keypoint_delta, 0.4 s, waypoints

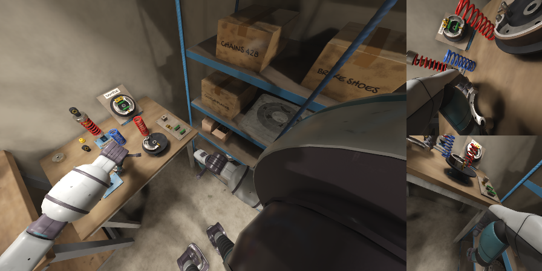R -16 801 342, -1 100 1, -51 -1 86, 19, tips 21 30 153, 23 85 155, 9 54 93. L -500 739 322, -35 89 -27, 49 -7 -87, 104, tips 22 5 153, 29 -122 155, 6 -118 154. Base. Camera 1507, 0 82 57, 100 0 0

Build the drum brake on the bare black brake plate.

R500500500503500497497500504t500500500i501500500m500500500 L502485500490501516509499483t500480502i500513502m500506500 B500500500
